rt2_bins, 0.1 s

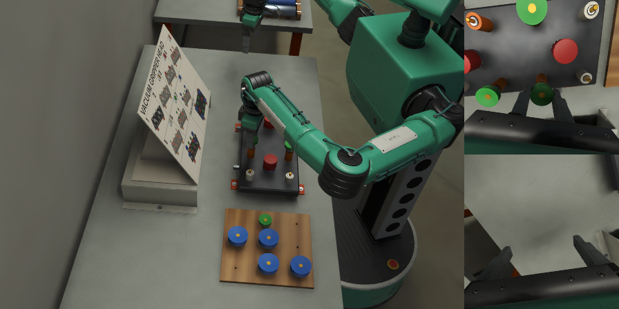R 401 -402 170, 0 0 -100, 61 79 0, 110. L 535 29 112, 0 1 -100, 58 81 1, 36. Base. Camera 945 1016 1151, -23 -65 -72, -96 28 5

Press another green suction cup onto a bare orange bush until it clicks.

0 128 128 128 128 128 128 0 128 128 128 128 128 128 189 128 128 128
